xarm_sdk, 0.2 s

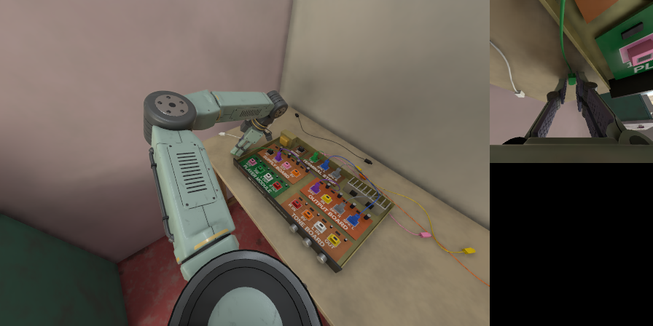R 777 35 27, 0 54 -84, -100 0 0, 16. Base. Camera 234 0 548, 67 0 -75, 0 -100 0
arm.set_servo_cartesian([777.3, 34.9, 26.9, 179.9, 32.6, -90.1])
arm.set_gripper_position(116)
base.move(0.0, 0.0, 0.0)

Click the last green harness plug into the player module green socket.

arm.set_servo_cartesian([777.7, 35.2, 26.2, 180.0, 32.6, -89.9])
arm.set_gripper_position(0)
